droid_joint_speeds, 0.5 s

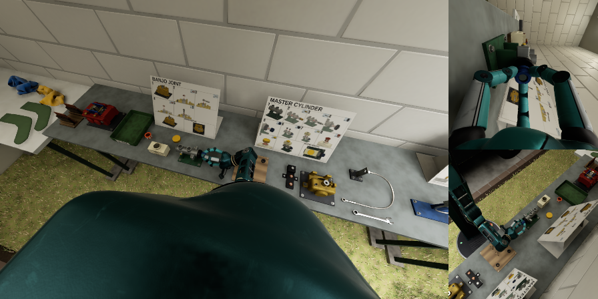R joints -9 17 57 50 -97 -82, 378 283 70, -17 99 -1, 45 8 89, 21, tips 0 -20 152, 16 9 152, -15 9 152. Torso joints 774. Base. Camera 89 28 801, 44 21 -87, 43 -90 0

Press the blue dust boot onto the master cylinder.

[-0.08, 0.01, -0.01, 0.02, 0.06, 0.05, 0.96, 0.000, 0.000, 0.000, 0.000, 0.000, 0.000, 0.000, 0.000, 0.000, 0.000, 0.000, 0.000, -0.002]
